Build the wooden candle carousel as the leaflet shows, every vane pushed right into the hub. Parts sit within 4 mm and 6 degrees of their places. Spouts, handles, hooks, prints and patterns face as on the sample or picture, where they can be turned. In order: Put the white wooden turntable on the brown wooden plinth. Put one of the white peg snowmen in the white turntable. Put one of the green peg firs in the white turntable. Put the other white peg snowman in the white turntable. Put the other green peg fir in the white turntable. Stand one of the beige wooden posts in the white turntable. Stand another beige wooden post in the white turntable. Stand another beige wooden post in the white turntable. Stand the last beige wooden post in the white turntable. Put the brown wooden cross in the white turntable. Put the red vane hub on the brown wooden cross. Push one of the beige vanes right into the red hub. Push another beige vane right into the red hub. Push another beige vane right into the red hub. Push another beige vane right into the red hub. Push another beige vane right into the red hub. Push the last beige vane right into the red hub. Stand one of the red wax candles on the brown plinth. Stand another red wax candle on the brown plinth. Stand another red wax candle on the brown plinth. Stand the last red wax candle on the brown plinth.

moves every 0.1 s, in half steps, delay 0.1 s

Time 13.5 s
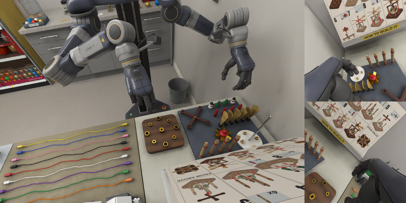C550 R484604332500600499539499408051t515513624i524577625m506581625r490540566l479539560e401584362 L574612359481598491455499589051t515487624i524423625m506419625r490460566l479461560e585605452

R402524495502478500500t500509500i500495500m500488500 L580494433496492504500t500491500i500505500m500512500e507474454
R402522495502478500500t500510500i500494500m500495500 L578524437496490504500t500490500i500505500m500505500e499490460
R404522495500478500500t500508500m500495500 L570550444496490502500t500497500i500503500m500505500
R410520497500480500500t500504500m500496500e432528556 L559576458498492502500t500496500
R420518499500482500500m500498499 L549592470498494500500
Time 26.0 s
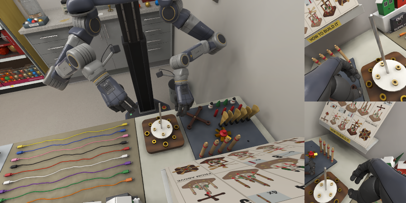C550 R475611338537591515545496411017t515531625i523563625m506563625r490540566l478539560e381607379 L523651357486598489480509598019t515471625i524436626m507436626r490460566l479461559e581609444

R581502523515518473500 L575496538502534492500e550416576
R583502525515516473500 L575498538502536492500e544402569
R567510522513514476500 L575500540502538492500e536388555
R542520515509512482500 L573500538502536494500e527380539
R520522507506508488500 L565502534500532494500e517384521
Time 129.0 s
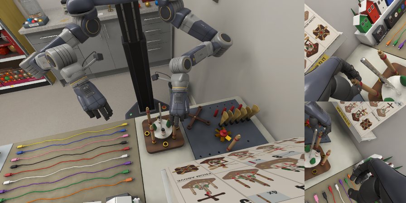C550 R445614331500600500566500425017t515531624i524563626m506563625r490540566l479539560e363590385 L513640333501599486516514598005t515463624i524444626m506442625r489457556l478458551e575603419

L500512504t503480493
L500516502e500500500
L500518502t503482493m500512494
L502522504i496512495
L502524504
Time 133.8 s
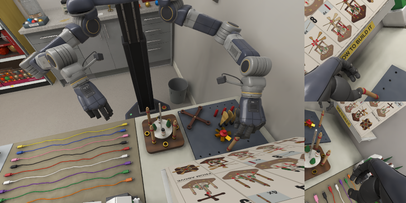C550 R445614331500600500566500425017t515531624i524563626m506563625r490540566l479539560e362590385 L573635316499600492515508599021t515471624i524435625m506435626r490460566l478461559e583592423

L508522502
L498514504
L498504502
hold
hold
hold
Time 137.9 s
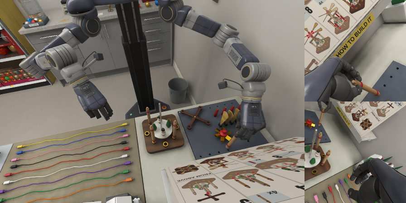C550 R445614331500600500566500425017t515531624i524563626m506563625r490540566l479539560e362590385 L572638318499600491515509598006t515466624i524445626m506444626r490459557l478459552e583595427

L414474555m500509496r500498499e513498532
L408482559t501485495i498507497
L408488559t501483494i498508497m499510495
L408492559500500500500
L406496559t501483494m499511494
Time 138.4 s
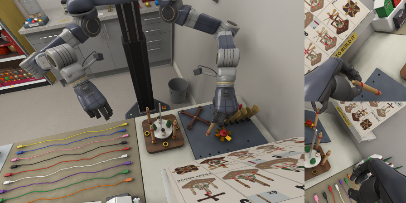C550 R445614331500600500566500425017t515531624i524563626m506563625r490540566l479539560e362590385 L549633333500599490515510598006t515465624i524445625m506444626r490457556l478459551e586596435

L406498561498502500500e494512502
L408500561498502498500
L408500561
L408496559
L410494557500500500500e481514465
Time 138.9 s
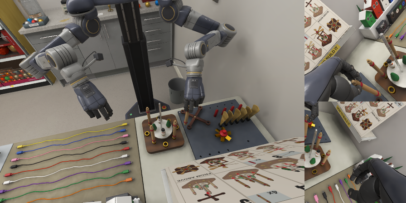C550 R445614331500600500566500425017t515531624i524563626m506563625r490540566l479539560e363590385 L523633349501599488516511598005t515465624i524445625m506444626r490457556l478459551e583601433

L422500549e481512463
L439508540e479514469
L465518525500500498500
R500498502 L486524512
L496516504
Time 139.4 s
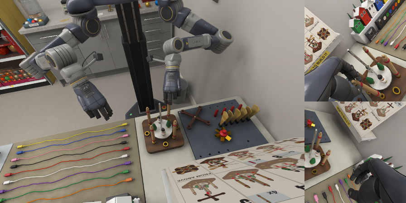C550 R445614331500600500566500425017t515531624i524563626m506563625r490540566l479539560e363590385 L507635359502599488515512598005t515465624i524445625m506444626r490457556l478459551e578605428

hold
L500500502
hold
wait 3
L502500502
hold
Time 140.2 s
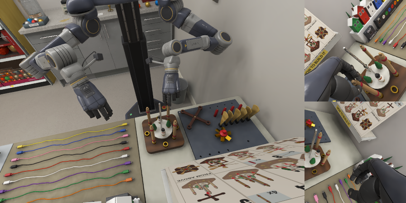C550 R445614331500600500566500425017t515531624i524563626m506563625r490540566l479539560e363590385 L507637359502599488515512598005t515465624i524445625m506444626r490457556l478459551e578606428

hold
hold
L498502502496500500500
L498506500496500498500
L500506500
L500506502498500498500
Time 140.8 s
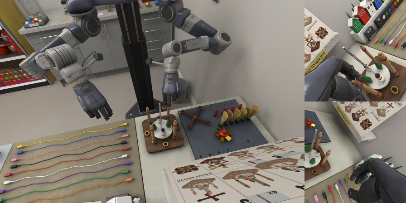C550 R445614331500600500566500425017t515531624i524563626m506563625r490540566l479539560e363590385 L507638359503599486516513598005t515465624i524445625m506444626r490457556l478459551e578607429

L500508502
L500510502
L502510502
L500508504
hold
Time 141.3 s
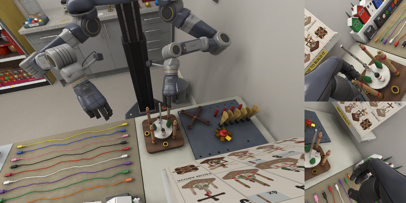C550 R445614331500600500566500425017t515531624i524563626m506563625r490540566l479539560e363590385 L507640359504599485516514598005t515465624i524445625m506444626r490457556l478459551e578608430

L500506502
hold
hold
L500508502t501482494i497509497m500513494
L500512504t501481493i497510496m500513493
L500516504t501480493
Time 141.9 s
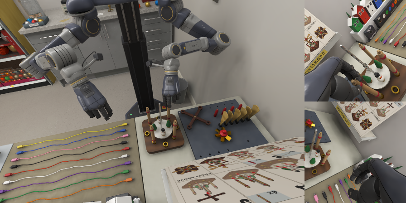C550 R445614331500600500566500425017t515531624i524563626m506563625r490540566l479539560e363590385 L507640358504599485516514598006t515465624i524445626m507444626r490457556l478459551e578608430

L500520504
L502524504
L502526504
L502526504
L502524502502500502500t506481493
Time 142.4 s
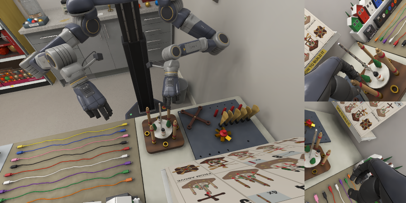C550 R445614331500600500566500425017t515531624i524563626m506563625r490540566l479539560e363590385 L507642359504599484516515598005t511464624i523446625m509442627r490457556l478459551e578609431

Lt506480492m497514493
hold
hold
L502520502
hold
L502516504
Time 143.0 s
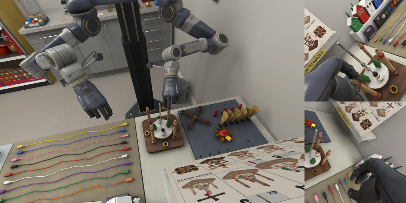C550 R445614331500600500566500425017t515531624i524563626m506563625r490540566l479539560e363590385 L507642359503599484516516597004t511463623i523446625m507442626r490457556l478459551e578610432

L502510504
L502506504e502494496
L500502504500500498500t505485495i499507497m499511495
L500502504t501495499i500502499m500504499
L500502504t500501500i500499500m500499500
Lt500502500i500498500m500498500
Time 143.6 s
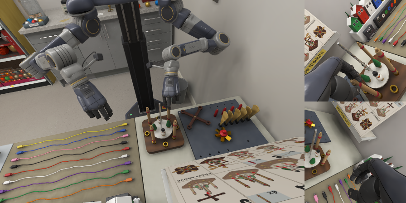C550 R445614330500600500566500425017t515531624i524563626m506563625r490540566l479539560e363590385 L507642359504599484516515597006t511464623i524446625m507441627r490457556l478459551e578609431

Lt500503500i500497500m500497500
Lt500504500i500496500m500496500
Lt502507501i500491500m499494499r500502504l500500503
Lt503506501i499491500m499496499r500501503l500501503
Lt504502501i500495500m499499499r500502507l501502506
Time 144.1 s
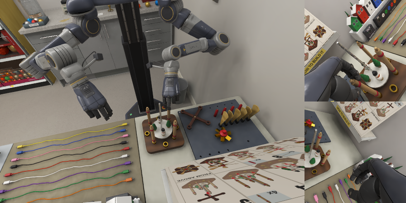C550 R445614330500600500566500425017t515531624i524563626m506563625r490540566l479539560e363590385 L507643359504599484516515598016t511469623i524440625m507436627r490457557l478459552e578609432

hold
Lr500500504l500500503
L500498502r500500502l500500502
L500496502t500502500i500498500m500498499r500500502l500500502
L500488502
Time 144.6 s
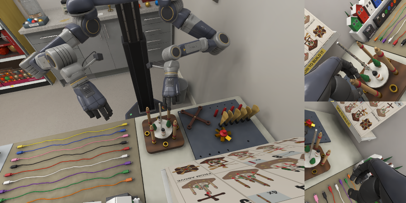C550 R445614331500600500566500425017t515531624i524563626m506563625r490540566l479539560e363590385 L507642359504599484516515598021t515471624i524435625m506435626r490459564l478460558e578609432

L498478502m500499500r500500502
L498470502
L500464502
L504460502502500500500
L510462502504498500500
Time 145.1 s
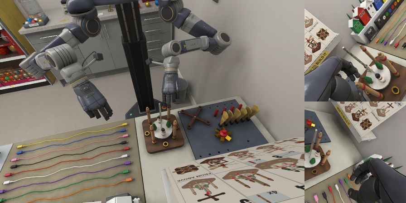C550 R445614331500600500566500425017t515531624i524563626m506563625r490540566l479539560e363590385 L507635359504599484516515598025t514473624i524433625m506433625r490459566l478460559e579606428

L534474499502496500500e516478511
L556484498502498500500e527478541
L566494500504510500500e532476561
L566500500506522500500e532470565
L570504498508530502500
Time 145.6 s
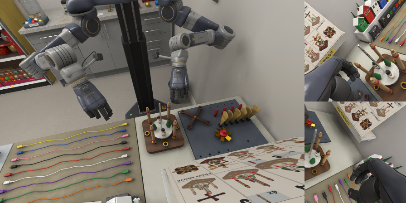C550 R445614331500600500566500425017t515531624i524563626m506563625r490540566l479539560e362590385 L519630359503599488520511597025t514473624i524433625m506433625r490459566l478460559e585599439

L574508496510532502500
L578524495510530500500
L578546497508526500500
L568568500506522500500
L556582500506518500500
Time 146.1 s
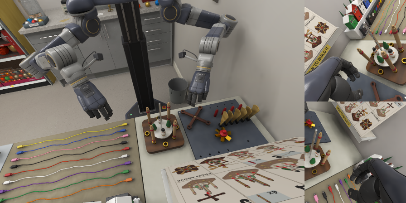C550 R445614331500600500566500425017t515531624i524563626m506563625r490540566l479539560e363590385 L540638357500600496544503589025t514473624i524433625m506433625r490459566l478460559e588596452

L546590501506514500500e488532506
L536592501504512500500e486532502
L526590501502510500500e484534499
L516582501502508498500
L508560502
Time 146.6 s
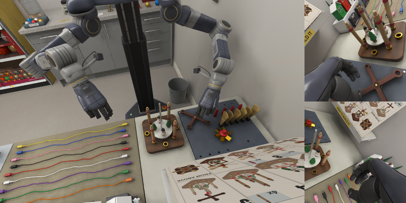C550 R445614330500600500566500425017t515531624i524563626m506563625r490540566l479539560e363589385 L550660357499600500554500584025t514473624i524433625m506433625r490459566l478460559e585603453

L502534502500502500500
L498514502500502500500
hold
hold
hold
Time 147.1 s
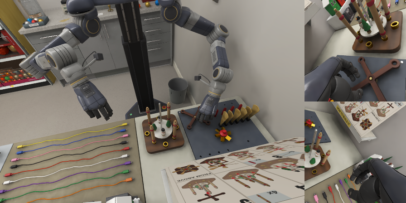C550 R445614331500600500566500425017t515531624i524563626m506563625r490540566l479539560e363590385 L551670357500600501556499583025t514473624i524433625m506433625r490459566l478460559e583608452

hold
L500510502
L502520500498500500500
L500524500
L500522502
hold
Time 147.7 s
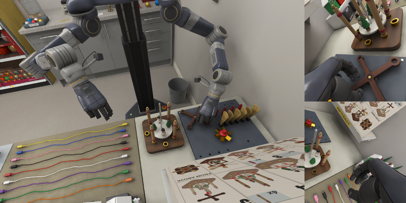C550 R445614331500600500566500425017t515531624i524563626m506563625r490540566l479539560e363590385 L551674357500600500556500583025t514473624i524433625m506433625r490459566l478460559e581610452

L500502502
L500500502
Lt501495500i500504500m500505500
hold
Lt500495500m500505500
Lt500496500i500504500m500505500
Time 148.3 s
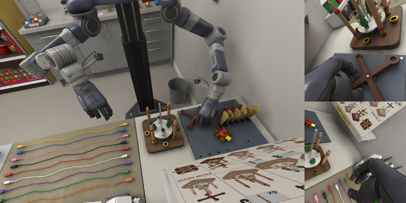C550 R445614331500600500566500425017t515531624i524563626m506563625r490540566l479539560e363590385 L551675357500600500556500583017t515469624i524436625m506438625r490459566l478460559e581611452

Lt500496500m500505500
Lt500496500i500504500m500505500
Lt500501500i500504500m500500499
Li500504500
Lt501491498i499502499m500505498r500500499
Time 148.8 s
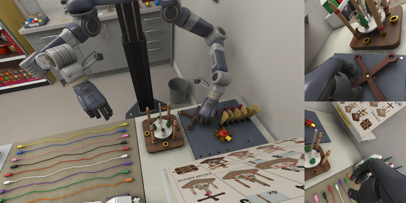C550 R445614331500600500566500425017t515531624i524563626m506563625r490540566l479539560e363590385 L551675357500600500556500583012t515468625i524440625m506441626r490459566l478460559e581610452

Lt502482495i499504498m500509497r500500497l501500498
Lt502477492i498507497m499511496
Lr500500497l501500497
Li498509497m499511495r500500497
Ll500500498
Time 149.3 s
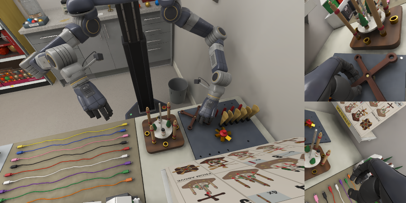C550 R445614331500600500566500425017t515531624i524563626m506563625r490540566l479539560e363590385 L552675357500600500556500583009t515465624i523441625m506442625r490459563l479460557e581610452

Lr500500497l500500498
hold
Lr499500497l500499498
L500492502
L500482502r500499497l500499498
L498468500e512482498
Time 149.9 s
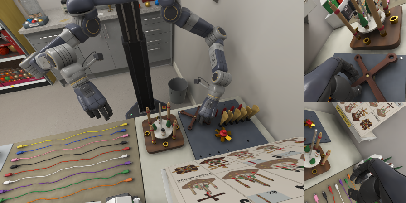C550 R445614331500600500566500425017t515531624i524563626m506563625r490540566l479539560e363590385 L552675357500600500557500583009t515465624i523441625m506442625r490459559l479460553e581610452

L496454500e514476496
L490438498t501481493m499512495r499499499l500499499e516470493
L484418495e518464487
L474406491e519458479
L466402489e519454471
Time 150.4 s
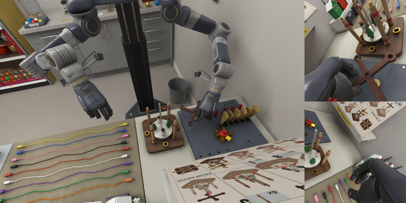C550 R445614331500600500566500425017t515531624i524563626m506563625r490540566l479539560e363589385 L550660356500600500556500583009t515465624i523441625m505443626r490458556l478458552e585603451

L460404485500498500500e517454465
L455406483e513454460
L451410482e508452452
L447412480500498500500e504452448
L441414478e498452440
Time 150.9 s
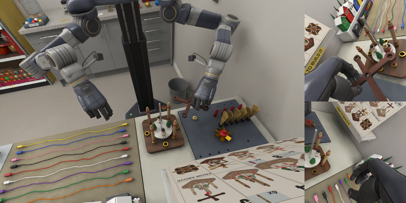C550 R445614331500600500566500425017t515531624i524563626m506563625r490540566l479539560e363590385 L539635352500600500556500583009t515465624i523441625m505443626r490458556l478458551e589590442

L439418478500496500500e492450436
L433426476e486452432
L425436470e475454423
L417454469e467464421
L415476469500504502500e462474425
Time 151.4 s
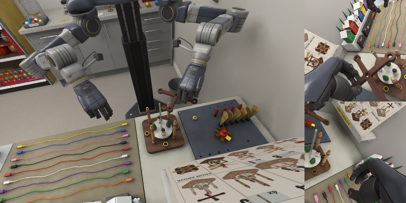C550 R445614331500600500566500425017t515531624i524563626m506563625r490540566l479539560e362590385 L519613344501600500554500584009t515465624i523441625m505443626r490458556l478458551e584575419

L427496474498510500500t500481493m500512494r500499499
L451512484494512500500
L474518493494510500500
L490518500496506500500
L500512502496504500500
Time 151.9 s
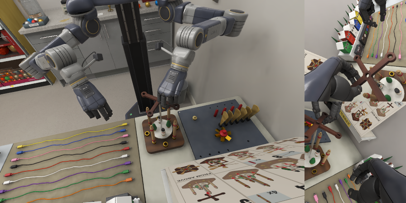C550 R445614330500600500566500425017t515531624i524563626m506563625r490540566l479539560e362590385 L505613338501600498560501580009t515465624i523441625m505443625r490457556l478458551e579575411

L502506502
hold
hold
L500500504500502500500
L500502504500504500500
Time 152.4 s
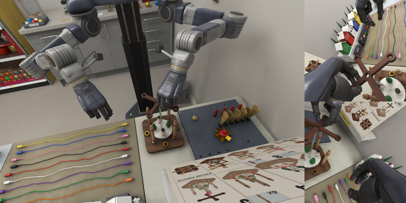C550 R445614330500600500566500425017t515531624i524563626m506563625r490540566l479539560e362590385 L505615338501600496562503579009t515465624i523441625m505443625r490457556l478458551e579577411

L500504502500504502500
L500506502
L500508504500502500500t499481493i499508497
L498508504
L498508502
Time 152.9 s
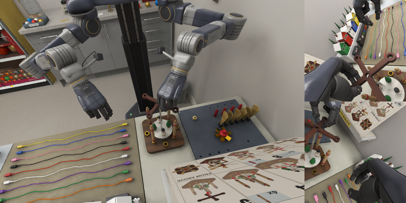C550 R445614331500600500566500425017t515531624i524563626m506563625r490540566l479539560e362590385 L505617338500600496564503577009t514466624i523441625m505443625r490457556l478458551e579579412

L500508502
hold
hold
hold
L500512504
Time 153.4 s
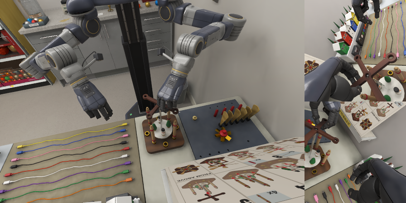C550 R445614331500600500566500425017t515531624i524563626m506563625r490540566l479539560e362590385 L505618338500600497564503577009t514466624i523441625m505443625r490457556l478458551e579579412

L500528504498498500500
L500542502e500520506
L500550502500498500500e498520504
L500552502500498500500e498524504
L500546502498498498500
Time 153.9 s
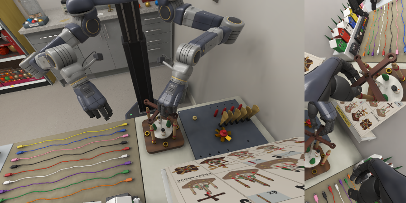C550 R445614331500600500566500425017t515531624i524563626m506563625r490540566l479539560e362590385 L505630338500600496562503578009t514466624i523441625m505443625r490457556l478458551e579585413

L500532504
L500518504
L500514502
L500514502
L498514504
